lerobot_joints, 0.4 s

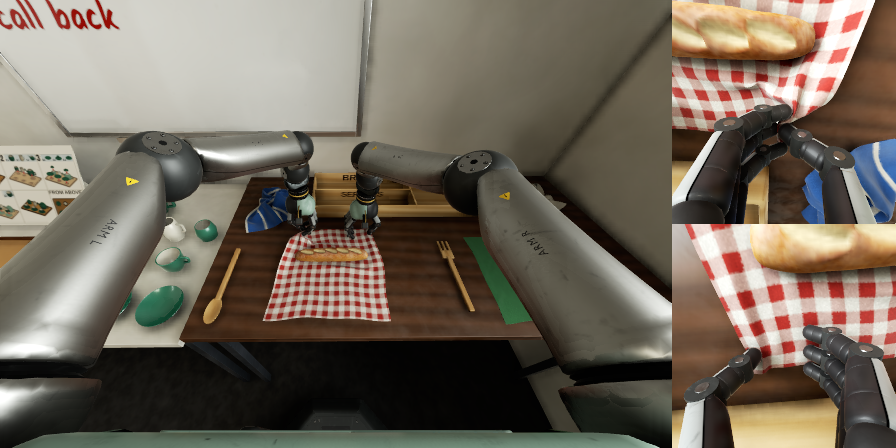R joints 94 2 -122 47 -66 25 49, 675 -87 19, 0 3 -100, -1 100 3, 44, tips 0 -33 145, 23 28 147, 0 28 147, -23 28 147. L joints 99 7 -121 56 -69 23 51, 662 111 50, 0 0 -100, 0 100 0, 0, tips 0 3 142, 23 -2 143, 0 -12 147, -23 -2 143. Torso joints 686. Base. Head 0 46. Camera 136 0 614, 69 0 -72, 0 -100 0
{"right_j1.pos": 93.9, "right_j2.pos": 2.0, "right_j3.pos": -122.3, "right_j4.pos": 46.7, "right_j5.pos": -66.3, "right_j6.pos": 25.2, "right_j7.pos": 48.6, "right_grip.pos": 35, "right_thumb_x.pos": 0.0, "right_thumb_y.pos": -33.3, "right_thumb_z.pos": 145.1, "right_index_x.pos": 23.0, "right_index_y.pos": 28.1, "right_index_z.pos": 146.7, "right_middle_x.pos": 0.0, "right_middle_y.pos": 28.3, "right_middle_z.pos": 146.6, "right_ring_x.pos": -23.0, "right_ring_y.pos": 28.1, "right_ring_z.pos": 146.5, "left_j1.pos": 98.5, "left_j2.pos": 7.2, "left_j3.pos": -120.8, "left_j4.pos": 56.5, "left_j5.pos": -69.0, "left_j6.pos": 22.9, "left_j7.pos": 51.4, "left_grip.pos": 0, "left_thumb_x.pos": 0.0, "left_thumb_y.pos": 3.3, "left_thumb_z.pos": 142.0, "left_index_x.pos": 23.0, "left_index_y.pos": -1.8, "left_index_z.pos": 143.3, "left_middle_x.pos": 0.0, "left_middle_y.pos": -12.5, "left_middle_z.pos": 147.3, "left_ring_x.pos": -23.0, "left_ring_y.pos": -1.6, "left_ring_z.pos": 143.2, "t1.pos": 686.1, "forward.pos": 0.0, "left.pos": 0.0, "turn_left.pos": 0.0, "pan.pos": 0.0, "tilt.pos": 45.8}

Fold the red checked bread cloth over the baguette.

{"right_j1.pos": 93.3, "right_j2.pos": 2.1, "right_j3.pos": -122.2, "right_j4.pos": 46.4, "right_j5.pos": -65.7, "right_j6.pos": 25.5, "right_j7.pos": 48.4, "right_grip.pos": 24, "right_thumb_x.pos": 0.0, "right_thumb_y.pos": -26.4, "right_thumb_z.pos": 144.9, "right_index_x.pos": 23.0, "right_index_y.pos": 21.7, "right_index_z.pos": 146.7, "right_middle_x.pos": 0.0, "right_middle_y.pos": 21.8, "right_middle_z.pos": 146.6, "right_ring_x.pos": -23.0, "right_ring_y.pos": 21.7, "right_ring_z.pos": 146.5, "left_j1.pos": 98.2, "left_j2.pos": 6.4, "left_j3.pos": -120.9, "left_j4.pos": 55.5, "left_j5.pos": -69.0, "left_j6.pos": 23.1, "left_j7.pos": 51.3, "left_grip.pos": 0, "left_thumb_x.pos": 0.0, "left_thumb_y.pos": -5.3, "left_thumb_z.pos": 137.5, "left_index_x.pos": 23.0, "left_index_y.pos": -1.2, "left_index_z.pos": 143.1, "left_middle_x.pos": 0.0, "left_middle_y.pos": -0.9, "left_middle_z.pos": 143.1, "left_ring_x.pos": -23.0, "left_ring_y.pos": -1.4, "left_ring_z.pos": 143.3, "t1.pos": 685.8, "forward.pos": 0.0, "left.pos": 0.1, "turn_left.pos": 0.0, "pan.pos": 0.0, "tilt.pos": 45.8}
